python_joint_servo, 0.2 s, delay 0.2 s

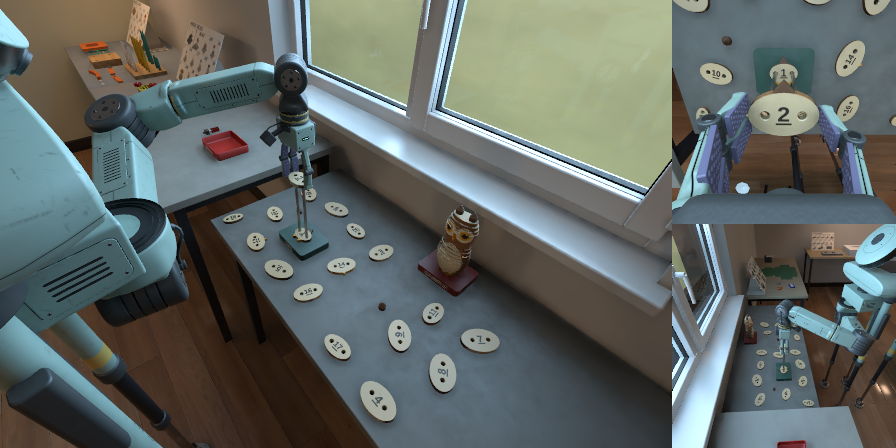R joints -73 105 72 109 70 101 149, 648 116 232, 0 0 -100, -17 -99 0, 68. Torso joints 607. Base. Camera 186 -438 697, 55 51 -66, 68 -73 1
arm.servo_j([-1.268, 1.825, 1.263, 1.909, 1.226, 1.765, 2.594])
arm.gripper.move(0.068)
torso.move(0.607)
base.move(0.000, 0.000, 0.000)

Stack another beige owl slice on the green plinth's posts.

arm.servo_j([-1.303, 1.776, 1.292, 1.982, 1.294, 1.701, 2.578])
arm.gripper.move(0.061)
